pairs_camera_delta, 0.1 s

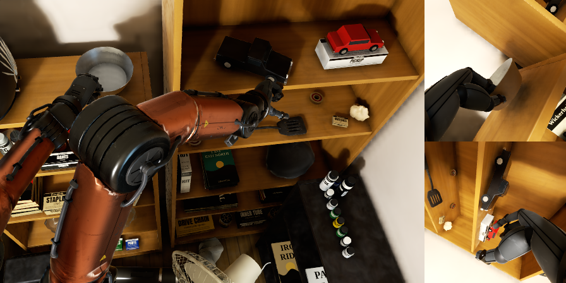R 164 -89 894, 76 22 61, -15 -85 50, 35, tips 13 7 105, 13 72 105, 6 36 63, -9 34 56. L -288 -125 948, 4 -6 100, -30 95 7, 0, tips 13 -34 104, 18 -44 106, 5 -43 105, -10 -48 101. Camera 2214, 10 -52 -85

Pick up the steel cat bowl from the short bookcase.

R: position x=+0 y=+0 z=+0 grip=+1 thumb thumb_x=+0 thumb_y=+0 thumb_z=+0 index index_x=+1 index_y=+0 index_z=+0 middle middle_x=+0 middle_y=+0 middle_z=-1 ring ring_x=+0 ring_y=+0 ring_z=+0 | L: position x=+7 y=+28 z=-26 rotation rx=-0.4 ry=+1.9 rz=+5.9 grip=+1 thumb thumb_x=+4 thumb_y=-30 thumb_z=-18 index index_x=-2 index_y=+21 index_z=-11 middle middle_x=+0 middle_y=+10 middle_z=-6 ring ring_x=+0 ring_y=+3 ring_z=-1
